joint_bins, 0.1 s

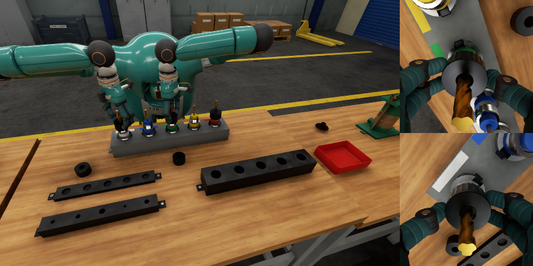R joints 113 77 -63 133 -68 94 -141, 351 -172 131, -1 0 -100, 71 70 0, 38, tips 0 -27 145, 12 27 146, -12 28 146. L joints 134 48 -82 118 -66 82 72, 354 10 131, -1 0 -100, 91 -42 -1, 38, tips 0 27 145, 12 -27 146, -12 -28 146. Torso joints 407. Base. Camera 969 -61 549, -74 22 -63, 26 96 3

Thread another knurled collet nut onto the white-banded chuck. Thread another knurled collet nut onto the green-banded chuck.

127 128 127 128 127 127 132 47 128 128 128 128 128 128 128 128 128 127 128 128 128 127 128 124 46 128 128 128 128 128 128 128 128 128 128 128 128 128
